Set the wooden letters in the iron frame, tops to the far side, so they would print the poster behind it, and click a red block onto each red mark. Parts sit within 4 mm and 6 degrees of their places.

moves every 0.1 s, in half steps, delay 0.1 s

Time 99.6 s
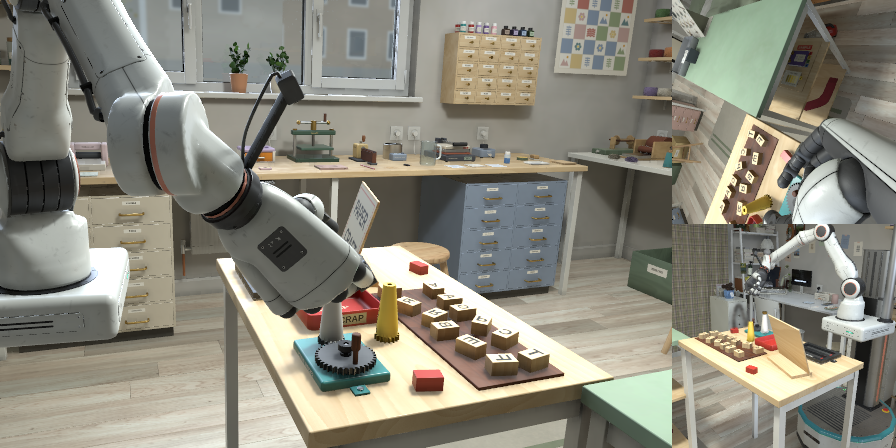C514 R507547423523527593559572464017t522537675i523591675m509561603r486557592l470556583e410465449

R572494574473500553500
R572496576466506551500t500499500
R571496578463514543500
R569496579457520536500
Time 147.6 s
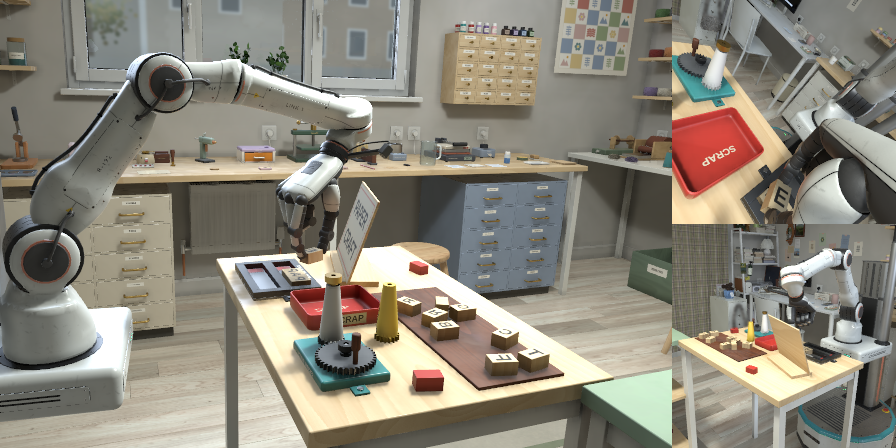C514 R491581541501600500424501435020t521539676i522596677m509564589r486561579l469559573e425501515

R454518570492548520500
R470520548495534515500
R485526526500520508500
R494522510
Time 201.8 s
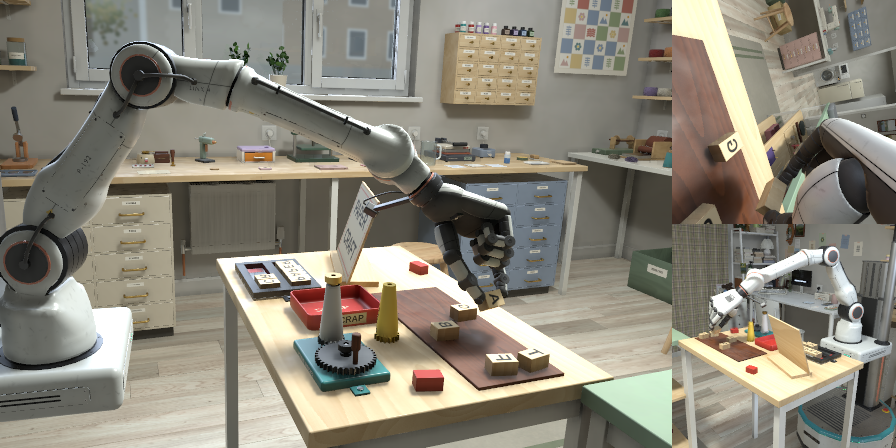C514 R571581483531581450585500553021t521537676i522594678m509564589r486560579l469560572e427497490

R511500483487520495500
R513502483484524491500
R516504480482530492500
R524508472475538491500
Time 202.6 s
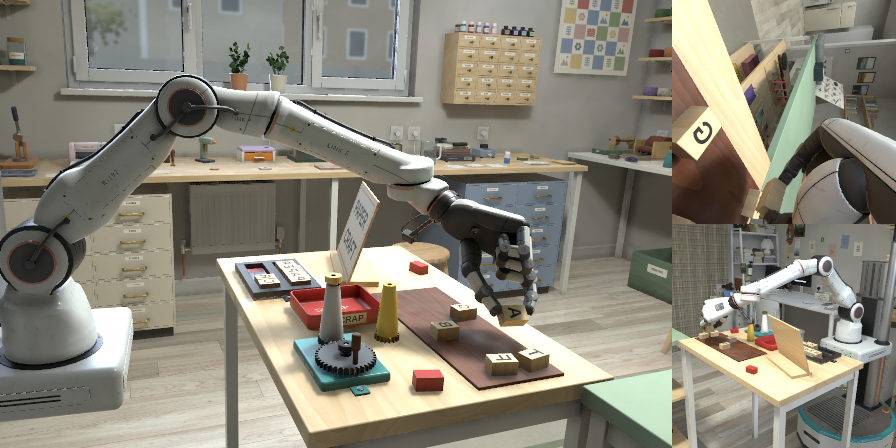C514 R578585472509562422599500511021t521537676i522594678m509564589r486560579l469560572e442510499

R503540493491508498500
R498518498496502499500
R498506500
hold
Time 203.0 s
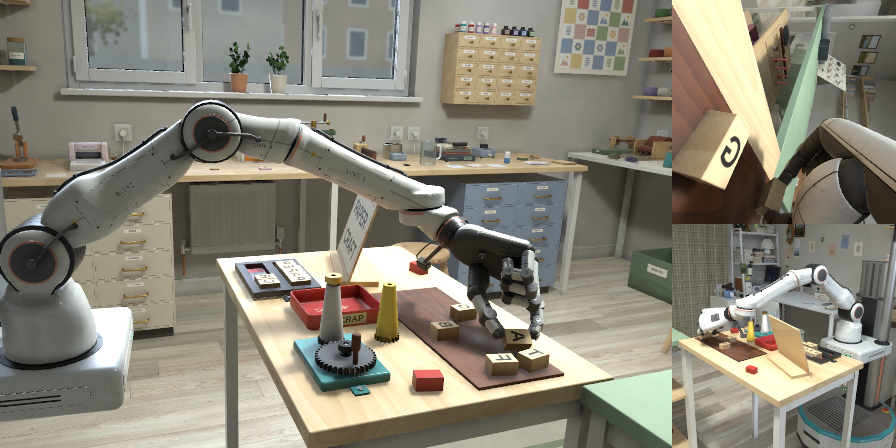C514 R580593470501556417600499501021t521537676i522594678m509564589r486560579l469560572e449519502

hold
R498500498
R498504498
R498506498
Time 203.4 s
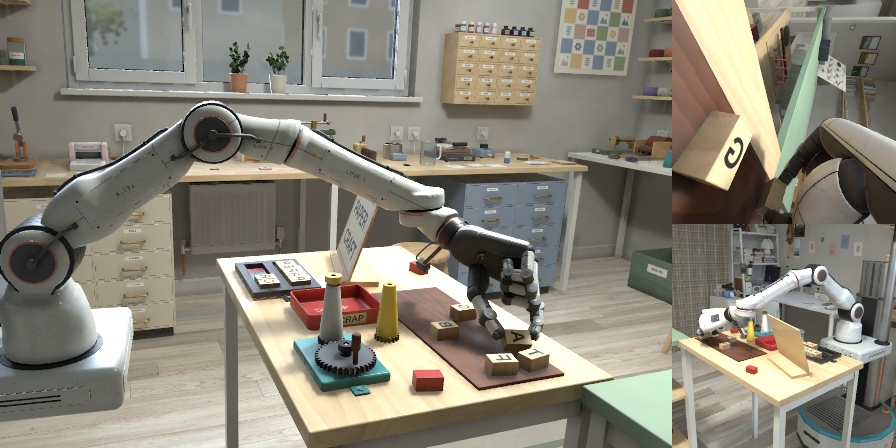C514 R580593470502556417600500502021t521537676i522594678m509564589r486560579l469560572e449519502

R498506500
R498504500
R499504504
R500504508t503527492r499501500
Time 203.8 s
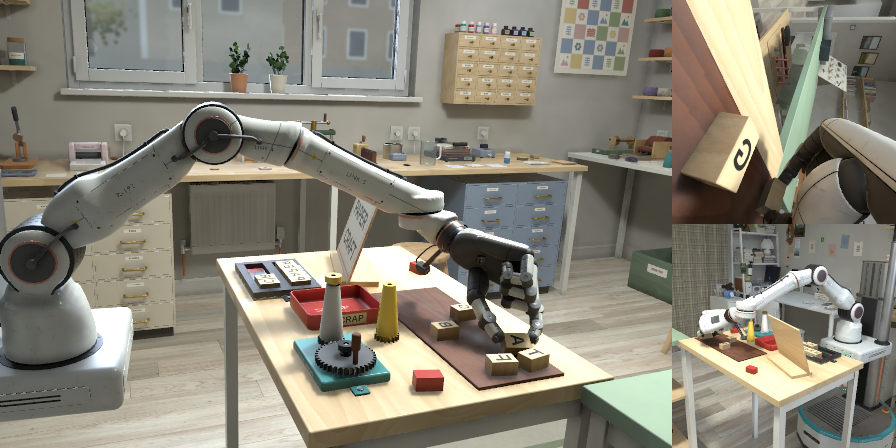C514 R580595470502556417600500502021t521537676i522594678m509564589r486560579l469560572e450520502

R498506511
R498506511
R499496494
hold
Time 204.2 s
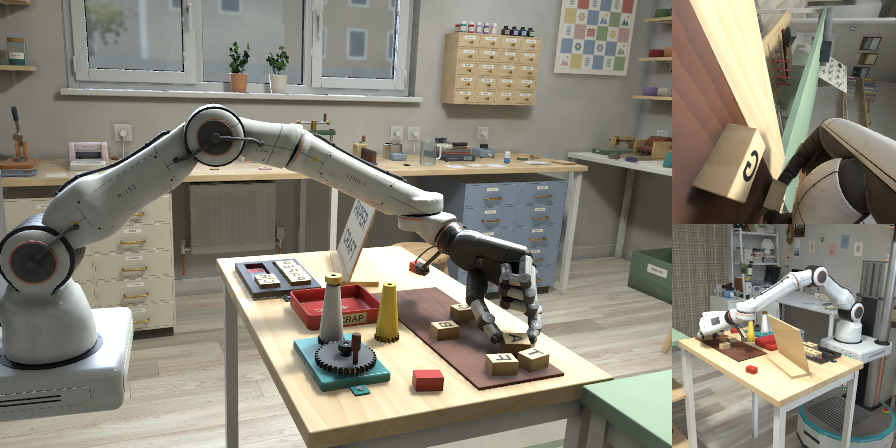C514 R580596472502556417600500502021t521537676i522594678m509564589r485561580l469560572e450521503

hold
hold
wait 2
R498498500t502515497i502485496
Rt500501500i500498500
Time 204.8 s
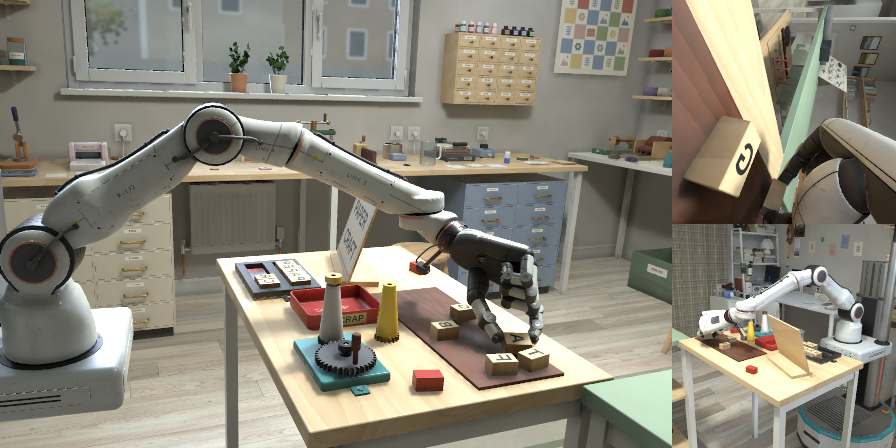C514 R580595471502556417600500502021t522537676i522594678m509564589r485561580l469560572e450520502

Rt500499500i500501500
Rt500499500i500502500
Rt500499500i500502500
Rt500498500i500502500
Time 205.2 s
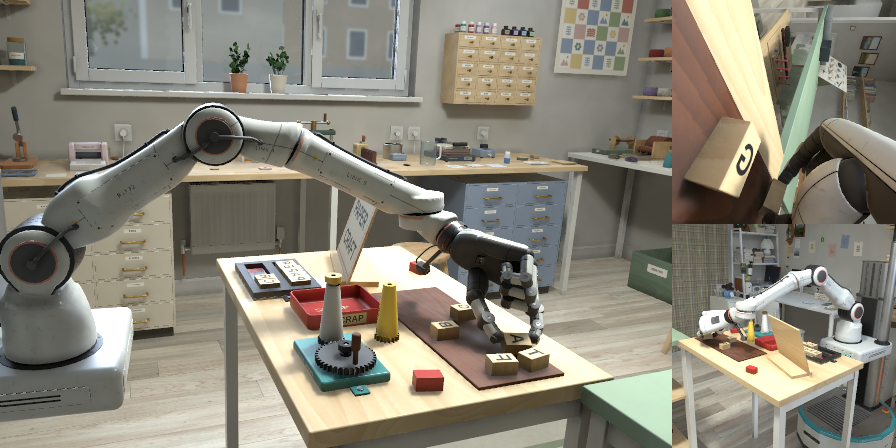C514 R580595471502556417600500502024t522535677i522597678m509564589r485561580l469560572e450520502

Rt500492500i500508500m500498505r500498503l500499502
Rt500493500m500499508r500499505l501497507
Rt500496500m500499508r500499505l501498505
Rm499500509r500498509l501498507
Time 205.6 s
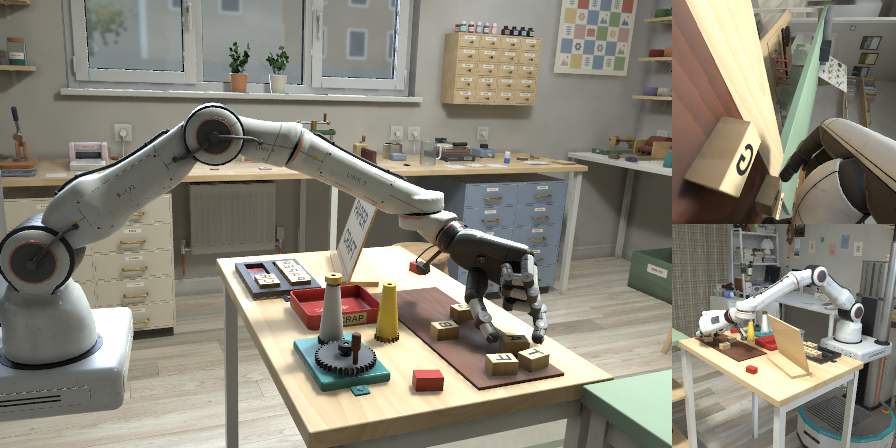C514 R580595471502556417600500502034t522528677i522604678m509563595r486559584l469558577e450520502

Rm499499508l500500504
Rm500499506r500499507l500500502
Rm500500503r500500503l501500502
Ri499500500r500500502
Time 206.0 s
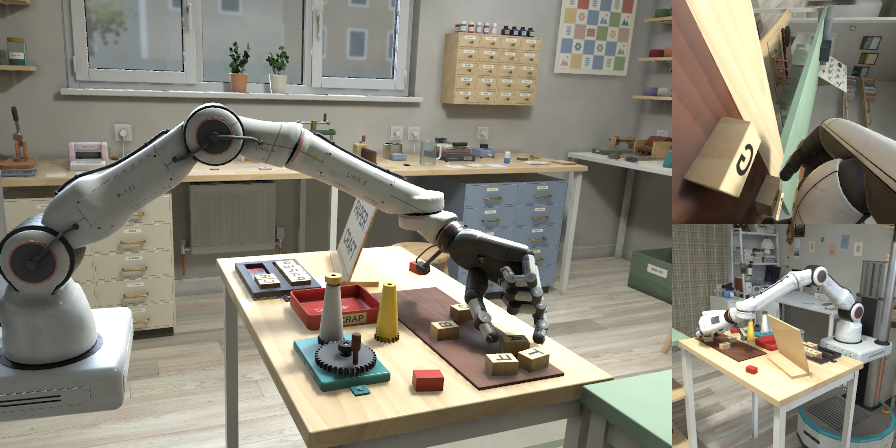C514 R580595471502556417600500502034t522528677i522605678m509562604r486557592l469557582e450520502

Rm500500501
Rl500499501
Rl500499501
R498498498502500500500t500501500i500498500l501499501
R497496497508500500500t500507499i501492499m500500499r500500499l501500500
R497496497515502501500t500502500i500497500m499500500r501500500l501500501
R499496496515502501500t500505499i500494499m500500499r500500499l501500500
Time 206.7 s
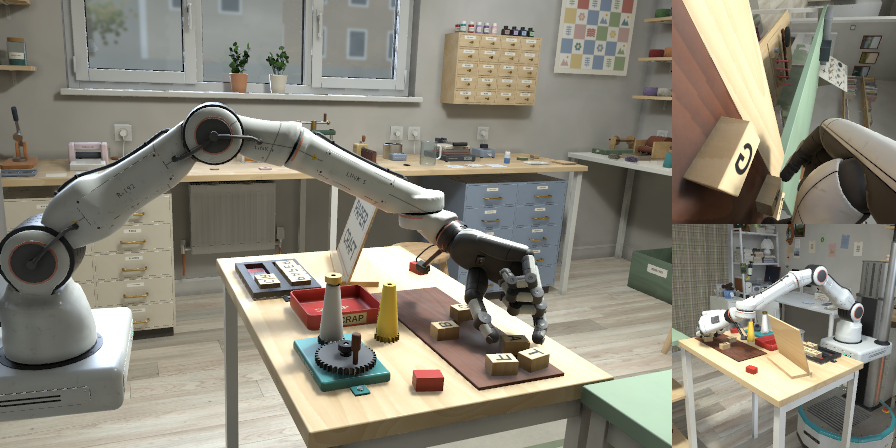C514 R580595471502558418600500502031t522530676i522603678m509562605r486557594l470556584e450519502

R500496498512500499500t499499500i499501500m500500501r500500501l500500501
R500496498510500498500r499500500
R498496498508502500500
R498498498506500501500
